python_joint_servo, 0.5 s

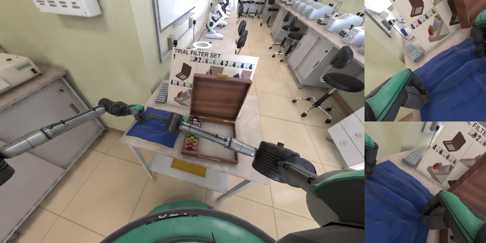R joints 42 20 -65 95 5 -84 86, 501 -24 16, 6 10 -99, 93 -37 2, 0, tips 16 40 125, 20 53 126, 4 50 125, -12 47 122, -28 49 109. L joints 62 43 -78 79 67 -37 13, 580 151 15, -4 -10 -99, -89 46 -1, 0, tips 14 -38 125, 17 -52 126, 4 -50 125, -12 -47 121, -28 -49 109. Torso joints 296. Base. Head -7 46. Camera 110 -10 547, 63 -9 -77, -13 -99 1
right.servo_j([0.729, 0.357, -1.130, 1.665, 0.085, -1.473, 1.497])
right.gripper.move(0.000)
right.move_thumb(0.016, 0.040, 0.125)
right.move_index(0.020, 0.053, 0.126)
right.move_middle(0.004, 0.050, 0.125)
right.move_ring(-0.012, 0.047, 0.122)
right.move_little(-0.028, 0.049, 0.109)
left.servo_j([1.085, 0.746, -1.366, 1.382, 1.174, -0.654, 0.218])
left.gripper.move(0.000)
left.move_thumb(0.014, -0.038, 0.125)
left.move_index(0.017, -0.052, 0.126)
left.move_middle(0.004, -0.050, 0.125)
left.move_ring(-0.012, -0.047, 0.121)
left.move_little(-0.028, -0.049, 0.109)
torso.move(0.296)
base.move(0.000, 0.000, 0.000)
head.move(-0.127, 0.808)

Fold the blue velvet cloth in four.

right.servo_j([0.755, 0.362, -1.094, 1.734, 0.117, -1.554, 1.463])
right.move_thumb(0.017, 0.064, 0.114)
right.move_index(0.020, 0.037, 0.120)
right.move_middle(0.005, 0.044, 0.122)
left.servo_j([1.122, 0.782, -1.340, 1.451, 1.180, -0.723, 0.244])
left.move_thumb(0.018, -0.064, 0.114)
left.move_index(0.019, -0.037, 0.119)
left.move_middle(0.004, -0.046, 0.122)
head.move(-0.124, 0.807)
